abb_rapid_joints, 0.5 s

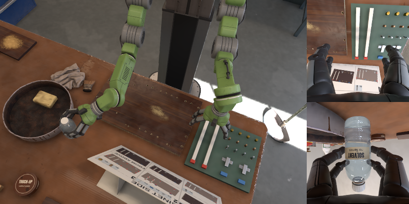R joints -3 16 17 50 -49 -60 3, 703 -345 120, 61 -68 -40, 73 68 -5, 54, tips 18 -35 146, 18 35 146, -18 31 146, -18 -30 146. L joints 6 1 54 60 64 -152 -39, 537 243 186, 0 0 -100, 12 99 0, 126, tips 18 74 147, 18 -74 147, -18 -74 147, -18 74 147. Torso joints 773. Base. Camera 983 112 1064, -48 -12 -87, -30 95 3
T_ROB_R: MoveAbsJ [-2.9,16.0,17.2,49.9,-49.1,-60.4,2.9], vmax, fine, tool0;
T_ROB_R: g_MoveTo 54.0;
T_ROB_R: Set_thumb [18.4,-34.8,146.4];
T_ROB_R: Set_index [18.4,35.2,146.5];
T_ROB_R: Set_middle [-18.4,30.5,146.0];
T_ROB_R: Set_ring [-18.4,-30.1,145.9];
T_ROB_L: MoveAbsJ [5.8,1.3,53.7,59.6,63.7,-152.1,-38.8], vmax, fine, tool0;
T_ROB_L: g_MoveTo 126.1;
T_ROB_L: Set_thumb [18.4,74.0,146.6];
T_ROB_L: Set_index [18.4,-74.1,146.5];
T_ROB_L: Set_middle [-18.4,-74.1,146.5];
T_ROB_L: Set_ring [-18.4,74.1,146.5];
Set_torso [773.4];
Set_base [0.0,0.0,0.0];

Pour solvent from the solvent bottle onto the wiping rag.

T_ROB_R: MoveAbsJ [0.2,-0.5,26.6,65.0,-50.1,-73.4,-8.7], vmax, fine, tool0;
T_ROB_R: g_MoveTo 39.0;
T_ROB_R: Set_thumb [18.4,-31.1,145.6];
T_ROB_R: Set_index [18.4,28.8,145.6];
T_ROB_R: Set_middle [-18.4,25.0,145.0];
T_ROB_R: Set_ring [-18.4,-23.4,144.7];
T_ROB_L: MoveAbsJ [5.8,1.4,53.6,59.6,63.6,-152.0,-38.9], vmax, fine, tool0;
